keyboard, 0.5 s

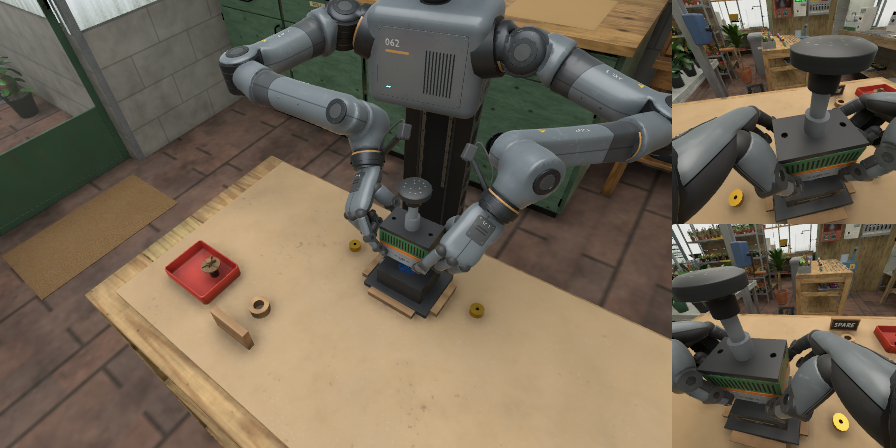R 51 594 529, 49 77 -41, -70 7 -71, 35, tips 17 11 124, 26 79 125, 6 45 64, -14 43 57. L 115 593 476, -43 85 29, 50 -5 87, 36, tips 17 -8 124, 26 -77 125, 6 -45 64, -14 -42 57. Base. Camera 1575, -6 72 69, 100 8 0

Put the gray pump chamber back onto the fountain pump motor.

R> d1 f2 x15 L> f3 x15
